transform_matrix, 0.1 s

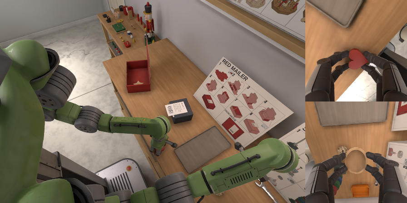R 590 -285 151, 0 0 -100, 100 0 0, 46, tips 18 -31 146, 18 31 146, -18 29 146, -18 -30 146. L 370 2 15, 0 0 -100, -82 -57 0, 32, tips 18 24 147, 18 -24 146, -18 -25 146, -18 22 146. Base. Camera 236 -253 870, 23 52 -82, 89 -45 -4
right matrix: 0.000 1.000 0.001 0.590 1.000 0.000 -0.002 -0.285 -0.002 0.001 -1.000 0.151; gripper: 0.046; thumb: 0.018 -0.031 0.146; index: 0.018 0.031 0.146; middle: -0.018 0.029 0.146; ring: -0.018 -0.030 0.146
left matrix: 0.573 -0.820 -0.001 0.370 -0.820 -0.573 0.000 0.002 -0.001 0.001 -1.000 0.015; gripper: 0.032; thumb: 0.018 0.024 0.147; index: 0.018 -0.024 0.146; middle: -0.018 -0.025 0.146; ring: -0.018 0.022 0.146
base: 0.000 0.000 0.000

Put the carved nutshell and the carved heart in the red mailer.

right matrix: 0.000 1.000 0.001 0.589 1.000 0.000 -0.003 -0.285 -0.003 0.001 -1.000 0.151; gripper: 0.031; thumb: 0.019 -0.021 0.144; index: 0.019 0.015 0.143; middle: -0.017 0.015 0.142; ring: -0.017 -0.016 0.142
left matrix: 0.572 -0.820 -0.002 0.370 -0.820 -0.572 0.000 0.002 -0.001 0.002 -1.000 0.024; gripper: 0.017; thumb: 0.018 0.014 0.143; index: 0.018 -0.009 0.142; middle: -0.018 -0.010 0.142; ring: -0.018 0.009 0.142
